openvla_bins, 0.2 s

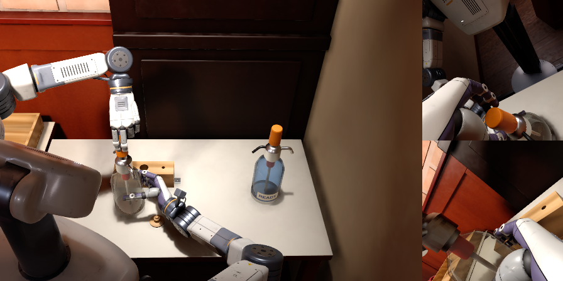R -248 137 1318, -99 -10 5, 11 -68 72, 89, tips 15 -8 124, 21 97 127, 4 96 126, -13 96 123, -28 104 102. L -252 0 1189, -4 72 70, -18 -69 70, 37, tips 15 -22 124, 24 -74 125, 6 -74 125, -10 -43 56, -22 -41 51. Base. Camera 1884, 4 -73 -69

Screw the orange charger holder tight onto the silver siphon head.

128 128 128 128 128 128 197 128 128 128 128 128 128 128 128 128 128 128 128 128 128 128 128 128 128 131 65 68 105 128 129 128 128 128 128 128 128 128 128 128 130 127 129 131 128 128 128
